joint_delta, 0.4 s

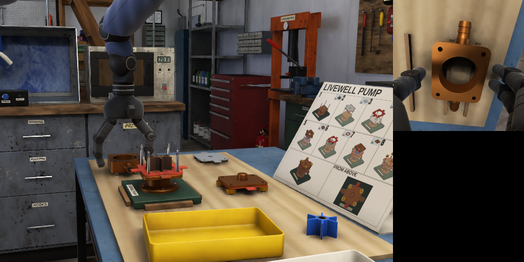R joints 109 -9 -112 100 -63 14 27, 576 284 47, 0 0 -100, -99 13 0, 115, tips 0 -70 177, 15 69 178, -15 68 178. Torso joints 657. Base. Camera 152 -927 331, 47 87 -16, 88 -47 1

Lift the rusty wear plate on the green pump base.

R527505514505495526502528t500485500i500513500m500513500 T498 B500500500
